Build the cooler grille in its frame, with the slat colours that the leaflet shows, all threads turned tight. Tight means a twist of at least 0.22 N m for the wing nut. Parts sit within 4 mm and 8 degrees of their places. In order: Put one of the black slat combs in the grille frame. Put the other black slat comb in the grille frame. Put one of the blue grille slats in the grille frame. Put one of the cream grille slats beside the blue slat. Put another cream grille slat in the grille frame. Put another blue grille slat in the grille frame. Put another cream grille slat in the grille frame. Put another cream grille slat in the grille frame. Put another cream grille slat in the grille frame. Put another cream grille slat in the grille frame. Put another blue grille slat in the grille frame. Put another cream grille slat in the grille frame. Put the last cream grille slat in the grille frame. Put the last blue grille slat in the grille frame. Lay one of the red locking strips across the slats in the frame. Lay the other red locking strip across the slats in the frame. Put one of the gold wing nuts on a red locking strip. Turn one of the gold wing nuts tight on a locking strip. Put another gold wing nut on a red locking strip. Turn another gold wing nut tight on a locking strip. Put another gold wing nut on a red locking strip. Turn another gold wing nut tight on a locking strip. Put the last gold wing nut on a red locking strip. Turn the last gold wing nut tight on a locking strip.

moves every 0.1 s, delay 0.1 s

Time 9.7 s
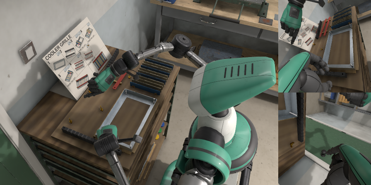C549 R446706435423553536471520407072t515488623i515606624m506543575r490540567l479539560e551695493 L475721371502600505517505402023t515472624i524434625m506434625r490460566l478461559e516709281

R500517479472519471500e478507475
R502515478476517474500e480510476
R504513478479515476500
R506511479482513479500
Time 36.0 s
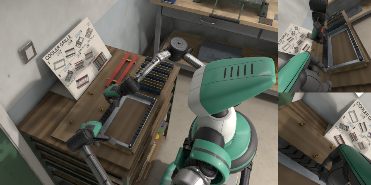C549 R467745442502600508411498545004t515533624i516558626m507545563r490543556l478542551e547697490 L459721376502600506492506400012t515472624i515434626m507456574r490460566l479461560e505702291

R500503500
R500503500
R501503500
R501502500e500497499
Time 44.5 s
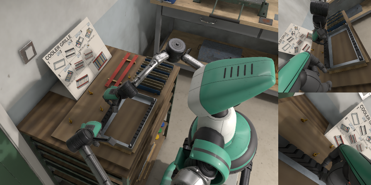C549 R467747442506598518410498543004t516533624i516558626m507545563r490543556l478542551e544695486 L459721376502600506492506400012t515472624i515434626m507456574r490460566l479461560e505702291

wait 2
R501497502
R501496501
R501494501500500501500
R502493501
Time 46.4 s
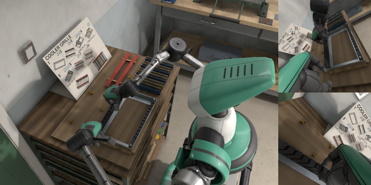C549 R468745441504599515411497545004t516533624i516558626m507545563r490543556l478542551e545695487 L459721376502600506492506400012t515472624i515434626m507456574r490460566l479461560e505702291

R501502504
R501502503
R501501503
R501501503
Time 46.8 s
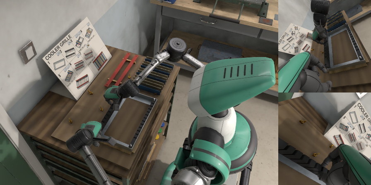C549 R468746441504599514411497545004t516533624i516558626m507545563r490543556l478542551e545696488 L459721376502600506492506400012t515472624i515434626m507456574r490460566l479461560e505702291

hold
R501500502
hold
hold
hold
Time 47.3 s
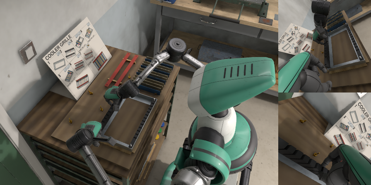C549 R468747441504599514411497545004t515533624i516558626m507545563r490543556l478542551e545696488 L459721376502600506492506400012t515472624i515434626m507456574r490460566l479461560e505702291

R501497502
R501495501
R501493501501500501500
R502492500
R502493501501500501500
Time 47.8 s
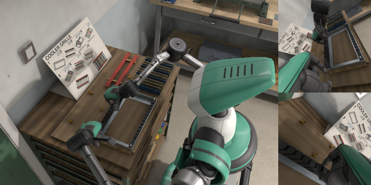C549 R468745441503599515411496545004t515533624i516558626m507545563r490543556l478542551e545695487 L459721376502600506492506400012t515472624i515434626m507456574r490460566l479461560e505702291

R501494501
R501496502
hold
hold
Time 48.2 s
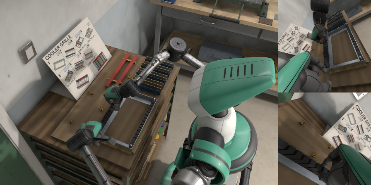C549 R468744441502599515411495545003t515533624i516558626m507545563r490543556l478542551e545695487 L459721376502600506492506400012t515472624i515434626m507456574r490460566l479461560e505702291

hold
R501499502500500501500
R501501502499500501500
R500503502497499501500
R500503503496498501500
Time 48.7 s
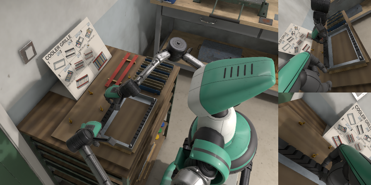C549 R468744441502599515411495545003t515533624i516558626m507545563r490543556l478542551e546695488 L459721376502600506492506400012t515472624i515434626m507456574r490460566l479461560e505702291

R499503503496498502500
R499503502497499502500e505501506
R500502501498499501500
hold
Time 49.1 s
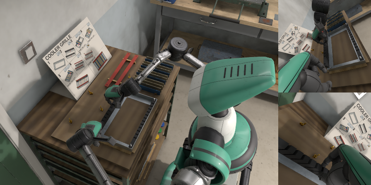C549 R468746442499600510410495543003t515533624i516558626m507545563r490543556l478542551e547697491 L459721376502600506492506400012t515472624i515434626m507456574r490460566l479461560e505702291

R501500500499500500500
R500499500
hold
hold
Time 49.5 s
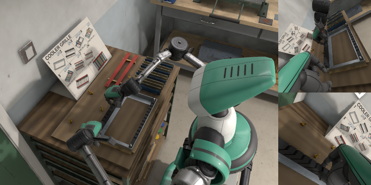C549 R467747442499600508410496543003t515533624i516558626m507545563r490543556l478542551e548697491 L459721376502600506492506400012t515472624i515434626m507456574r490460566l479461560e505702291

Rt502518494i503479491
R501500500
R501500500499500501500
R501501500
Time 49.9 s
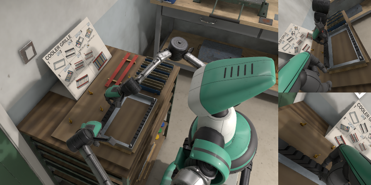C549 R468747442499600508410495543004t515533624i516558626m507545563r490543556l478542551e548697491 L459721376502600506492506400012t515472624i515434626m507456574r490460566l479461560e505702291

R500501501498500500500
R500502501
R500502501499500501500
R501502500499500501500
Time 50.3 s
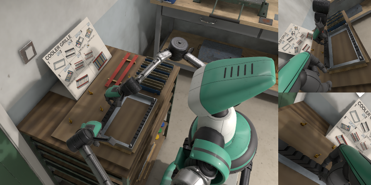C549 R468748442499600506410496543004t515533624i516558626m507545563r490543556l478542551e548698492 L459721376502600506492506400012t515472624i515434626m507456574r490460566l479461560e505702291

R501501500
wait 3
R500500500
R500500499499500500500
R500500499
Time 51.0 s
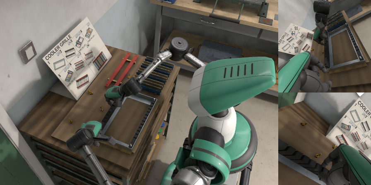C549 R468749442498600505410496543004t515532624i516558626m507545563r490543556l478542551e549699492 L459721376502600506492506400012t515472624i515434626m507456574r490460566l479461560e505702291

R500500500499500499500
R500502501498500500500
R500502500
R501502500t503519493
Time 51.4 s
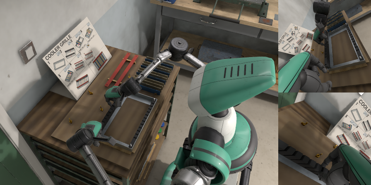C549 R467749442498600503410497543004t515532624i516558626m507545563r490543556l478542551e549699493 L459721376502600506492506400012t515472624i515434626m507456574r490460566l479461560e505702291

hold
R501500500
hold
hold
R500502500499500500500
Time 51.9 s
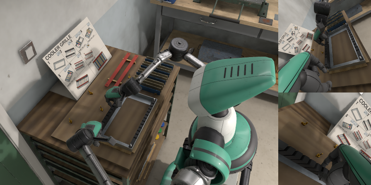C549 R467750442498600503410497543004t515533624i516558626m507545563r490543556l478542551e549700493 L459721376502600506492506400012t515472624i515434626m507456574r490460566l479461560e505702291

R500506500
R501510501498500501500
R501511501
R501509500
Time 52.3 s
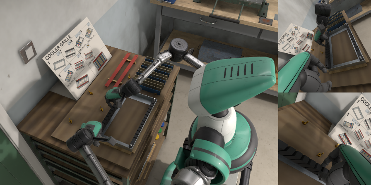C549 R467753442498600501410497543004t515533624i516558626m507545563r490543556l478542551e549701494 L459721376502600506492506400012t515472624i515434626m507456574r490460566l479461560e505702291

R500506500
hold
R500500500
hold
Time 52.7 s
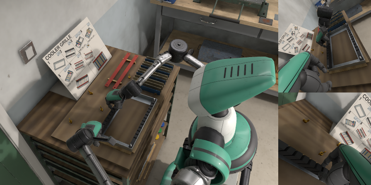C549 R467756442497600501410497543004t515533624i516558626m507545563r490543556l478542551e549703494 L459721376502600506492506400012t515472624i515434626m507456574r490460566l479461560e505702291

hold
Rt501510497i501490496
Rt501500500i500499500
R500498500t500499500i500501500
R501496500t500499500i500501500
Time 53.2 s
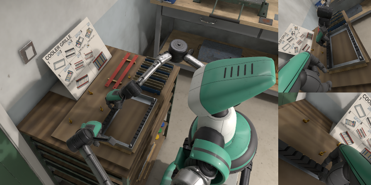C549 R467756442497600501410497543005t515532624i516559626m507545563r490543556l478542551e549703494 L459721376502600506492506400012t515472624i515434626m507456574r490460566l479461560e505702291

R501493500t500499500i500502500
R501489500499500499500t500495500i499507500m500499503r500498502l500499501e501492499
R500479500499500498500i499507499m500499504r500499504l501497503
R499470500500500498500t500498500m500499508r500497504l501498505
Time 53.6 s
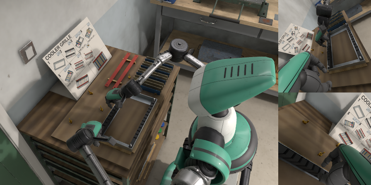C549 R468752442498600500410498543011t515528624i515563626m507544564r490542557l478541552e550700494 L459721376502600506492506400012t515472624i515434626m507456574r490460566l479461560e505702291

R500472500500500498500i500502500r500499506l501499503
R500479500500500498500r500500504l500500502
R500489500m500500502r500500504l500500502
Rm499500502
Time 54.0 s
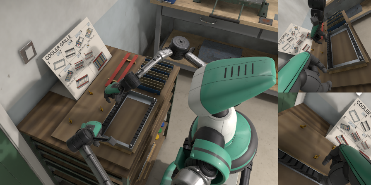C549 R468743442500600500410500543013t515527624i515567626m507543571r490541563l479539556e550697493 L459721376502600506492506400012t515472624i515434626m507456574r490460566l479461560e505702291

Rm499500502r500500502l501500502
Rm500500502
Rr500500501l500500501
Rt500496501i500506501m500500505l500500501
Rt500484502i500517502m499505523
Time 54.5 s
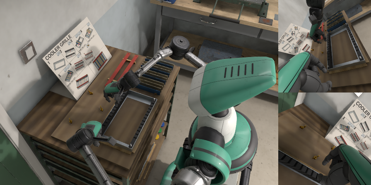C549 R467742442501600500410501543013t515527624i515567626m506543574r490541566l479539559e550697493 L459721376502600506492506400012t515472624i515434626m507456574r490460566l479461560e505702291

Rt500471501i503529501m498528544
Rt500468498i506530498m498548544
Rt500477496i506520496m499555524
Rt500488497i506509497m502533505
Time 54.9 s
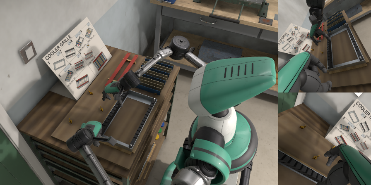C549 R467742442501600500410501543079t515495625i520599626m504580624r490540566l479539559e550697493 L459721376502600506492506400012t515472624i515434626m507456574r490460566l479461560e505702291

Rm502517500
Rm502507500
hold
hold
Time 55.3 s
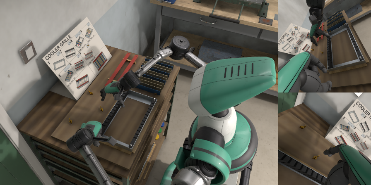C549 R467742442501600500410501543096t515488623i524601626m506606625r490540566l479539559e550697493 L459721376502600506492506400012t515472624i515434626m507456574r490460566l479461560e505702291

hold
R504500504500495500500t500504501i500502499m500499500
R510502509500489500500t500512502i500496500m500493500
R519504518500481501500t500517502i500491500m500488500
R526506525500473502500t500514501i500494499m500488500e543511535
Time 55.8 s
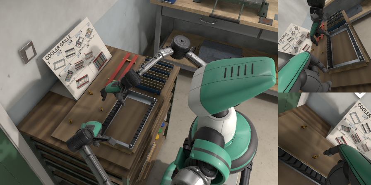C549 R469742444501600500407501537093t515493624i524598627m506604625r490540566l479539559e552698496 L459721376502600506492506400012t515472624i515434626m507456574r490460566l479461560e505702291

R531507530500468502500t500511500i500497498m500488500e554513537
R532507532500466502500t500510500i500494499m500488500e557515532
R532507532499465502500t500512500i500490500m500488500
R532508532499465502500t500510500i500489500m500488500
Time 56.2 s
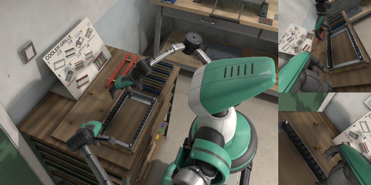C549 R480745455498600500400498495064t515510625i523590626m506588625r490540566l479539559e572703510 L459721376502600506492506400012t515472624i515434626m507456574r490460566l479461560e505702291

R532509532499465501500t500509500i500489500m500488500
R532508532499465501500t500509500i500489500m500488500
R532508532498465501500t500510500i500488500m500488500
R532508532498466501500t500511500i500487500m500488500
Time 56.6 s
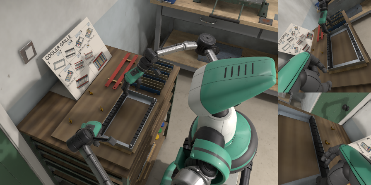C549 R495749469495600497418494443033t515523625i523573626m506570626r490540566l479539559e595711516 L459721376502600506492506400012t515472624i515434626m507456574r490460566l479461560e505702291

R530508531498466501500t500510500i500487500m500494500
R528507528498468500500t500505500i500493500m500494500
R522505522499475500500t500503499i500497499m500497499
R514503514499484499500t501509497i499495498m500494498r500500499l500500499
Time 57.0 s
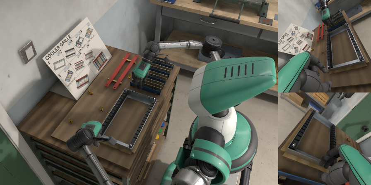C549 R506751480495600493447491416012t515534625i524560626m506561626r490540566l479539559e600714517 L459721376502600506492506400012t515472624i515434626m507456574r490460566l479461560e505702291

R507501507499492499500t500501500i500499500m500499500r499500500l500500501
Rl500500501
Rr500500501
Rt500499500
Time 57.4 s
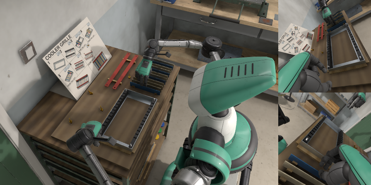C549 R509752484496600491460490409007t515536624i523558625m506558625r490540566l478539560e600714517 L459721376502600506492506400012t515472624i515434626m507456574r490460566l479461560e505702291

R500500500
R500502500
R500503500
R500506500
R500509500
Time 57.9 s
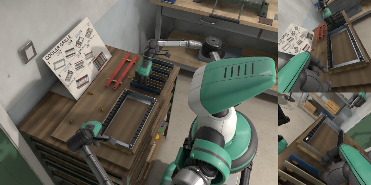C549 R509753484496600491460490409008t515535624i524559626m506558625r490540566l478539560e600715517 L459721376502600506492506400012t515472624i515434626m507456574r490460566l479461560e505702291

R501511499e502499500
R501511500t500503500i500496500m500497500
R500507500t500505500i500494500m500495500
R500504500t500505500i500494500m500495500
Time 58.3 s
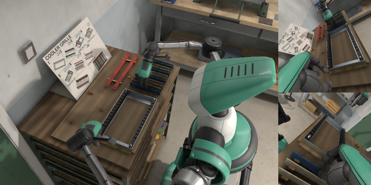C549 R509757484496600491460490409007t515536624i524558626m506557625r490540566l478539560e600715517 L459721376502600506492506400012t515472624i515434626m507456574r490460566l479461560e505702291

Rt500505500i500495500m500495500
Rt500503499i500497499m500498499r500500499
Rt501510496i499495497m500496497r500500498l501501498
R500501500t502516493i498492496m499494496r500500497
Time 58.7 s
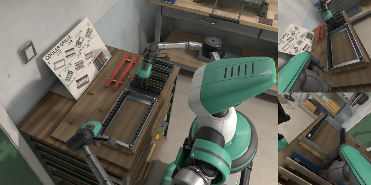C549 R509758484496600491460490409000t515539625i524553627m506553626r490540566l478539560e600715517 L459721376502600506492506400012t515472624i515434626m507456574r490460566l479461560e505702291

Rt502517493m499493496r500500497l501500497
Rt502517493i497491496m499492496r500500497l501500497
R500497500t502516494r500500497
R500494500r500500497l500500498
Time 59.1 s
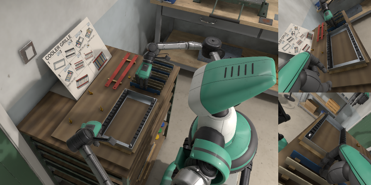C549 R509758484496600491460490409000t515541624i524553626m506553625r490540562l479539556e600715517 L459721376502600506492506400012t515472624i515434626m507456574r490460566l479461560e505702291

R500486499r500500497l500500498
R499476497499500501500
R496470490497500501500r500501497l500501498
R491470479495500502500
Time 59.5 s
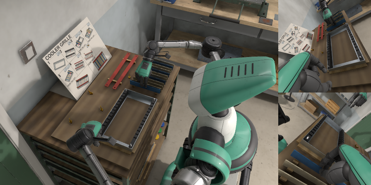C549 R509751483495599490460489409000t515541624i523553625m506553625r490540559l479540554e599714517 L459721376502600506492506400012t515472624i515434626m507456574r490460566l479461560e505702291

R485476467492500503500
R480485458490500503500r499501499l500501499e482499499
R478494452488499504500e478502498
R477499450487500504500e477506497
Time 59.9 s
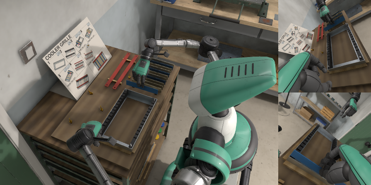C549 R504743471493598481460479411000t515541624i523553625m506553625r490541557l478541552e594713516 L459721376502600506492506400012t515472624i515434626m507456574r490460566l479461560e505702291

R478502450487500504500r500501499l500501499e479510497
R478504450487500505500e476512495
R478505449487500505500e474514493
R477505449487500505500e473516491
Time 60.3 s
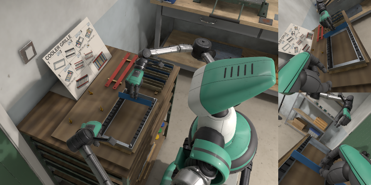C549 R494744450488592464463462415000t515541624i523553625m506553625r490542556l478542551e585716515 L459721376502600506492506400012t515472624i515434626m507456574r490460566l479461560e505702291

R477506449487500505500e471518489
R477506450486500505500e471521487
R479507453487500504500e472522485
R481509460489500504500e476522484
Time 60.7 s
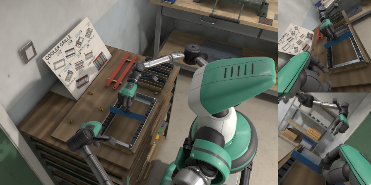C549 R485745429483583448466445424000t515541624i523553625m506553625r490542556l478542551e573723510 L459721376502600506492506400012t515472624i515434626m507456574r490460566l479461560e505702291

R487509470492500503500e483519487
R493508484
R497506494
R499503499
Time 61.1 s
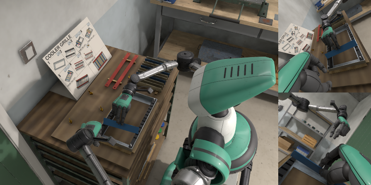C549 R479749415481576438468436430000t515541624i523553625m506553625r490542556l478542551e565730505 L459721376502600506492506400012t515472624i515434626m507456574r490460566l479461560e505702291

hold
hold
hold
R500502499500501501500
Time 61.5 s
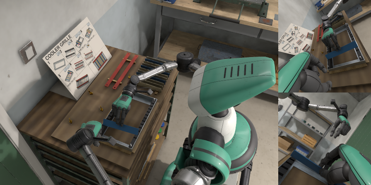C549 R479749415480576438468436431000t515541624i523553625m506553625r490542556l478542551e565731505 L459721376502600506492506400012t515472624i515434626m507456574r490460566l479461560e505702291

R499504498501502501500
R498505497502501501500
R498504497
R497504498
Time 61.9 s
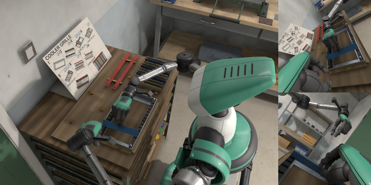C549 R478751414478577440468436430000t515541624i523553625m506553625r490542556l478542551e565731504 L459721376502600506492506400012t515472624i515434626m507456574r490460566l479461560e505702291

R496503499
R497503499500501501500
R499504498
R500506495501502502500
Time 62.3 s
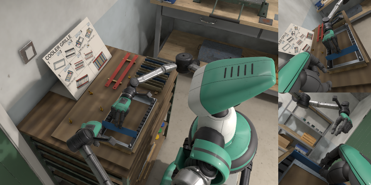C549 R477753413477577440468436430000t515541624i523553625m506553625r490542556l478542551e564732504 L459721376502600506492506400012t515472624i515434626m507456574r490460566l479461560e505702291

R500508493501502503500
R500509492501502503500
R500510492501502503500
R500509493
